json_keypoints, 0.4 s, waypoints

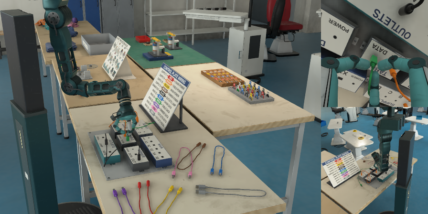R 266 -289 898, -1 -1 -100, 26 97 -1, 17, tips 0 -18 136, 14 8 135, -14 8 135. Base. Camera -607 -1788 1744, 54 75 -37, 81 -58 0
{"arm": {"points": [266.5, -288.6, 1018.3, 261.1, -307.2, 898.4, 270.6, -271.6, 898.1], "thumb": [0.0, -18.4, 136.3], "index": [13.7, 7.9, 135.0], "middle": [-13.7, 7.9, 135.3]}, "base": [0.0, 0.0, 0.000]}

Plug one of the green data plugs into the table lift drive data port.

{"arm": {"points": [266.8, -289.3, 1061.7, 259.9, -313.4, 941.9, 272.5, -266.6, 941.6], "thumb": [0.0, -22.4, 136.3], "index": [18.9, 11.4, 136.7], "middle": [-19.5, 11.1, 136.1]}}
